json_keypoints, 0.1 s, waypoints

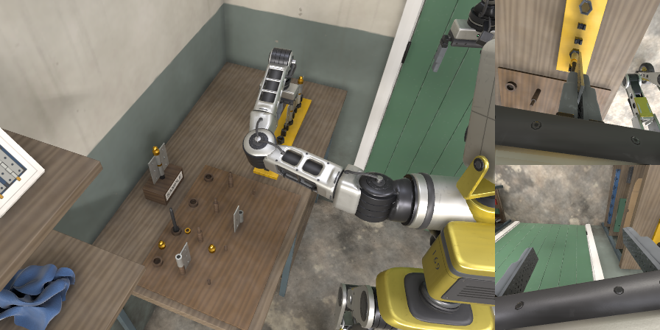R 404 -4 477, 0 0 -100, 0 100 0, 110. L 458 459 220, 0 0 -100, -27 -96 0, 3. Base. Camera -503 453 1082, 65 7 -76, 11 -99 0
{"right": {"points": [403.5, -4.1, 597.5, 403.5, -69.1, 477.5, 403.5, 60.9, 477.5]}, "left": {"points": [458.5, 458.5, 340.2, 455.2, 447.7, 220.2, 461.3, 469.4, 220.1]}, "base": [0.0, 0.0, 0.000]}

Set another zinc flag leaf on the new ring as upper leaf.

{"right": {"points": [403.7, -4.2, 597.2, 403.8, -69.1, 477.2, 403.8, 60.9, 477.2]}, "left": {"points": [457.6, 458.0, 340.8, 455.0, 448.9, 220.8, 460.6, 468.3, 220.9]}, "base": [-0.3, -0.2, 0.000]}
